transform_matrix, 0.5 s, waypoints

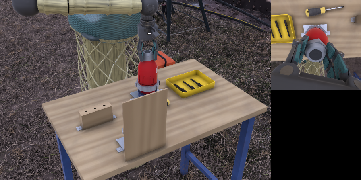R 615 -168 222, 0 -1 -100, -41 -91 0, 50. Base. Camera 1723 -943 913, -71 45 -54, 55 84 -2
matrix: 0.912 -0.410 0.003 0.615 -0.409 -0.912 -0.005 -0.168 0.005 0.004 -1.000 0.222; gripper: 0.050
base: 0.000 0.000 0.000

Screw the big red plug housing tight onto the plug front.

matrix: 0.168 -0.986 0.002 0.613 -0.986 -0.168 0.007 -0.169 -0.007 -0.003 -1.000 0.221; gripper: 0.040
